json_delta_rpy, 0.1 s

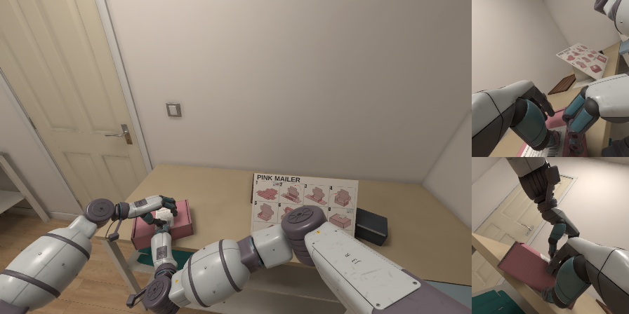R 662 208 852, 71 8 -70, 70 10 71, 30, tips 21 32 153, 30 84 155, 6 83 154. L 738 199 908, 24 -40 -89, -46 76 -46, 34, tips 23 -30 154, 30 -84 155, 6 -83 155. Base. Camera 151 -12 1543, 85 -11 -52, -13 -99 0

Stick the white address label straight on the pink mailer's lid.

{"right": {"grip": 0.27, "middle": {"middle_x": 0.1, "middle_y": 1.1, "middle_z": -0.1}}, "left": {"position": {"x": 1.4, "y": -0.3, "z": 1.7}, "grip": 0.38}}
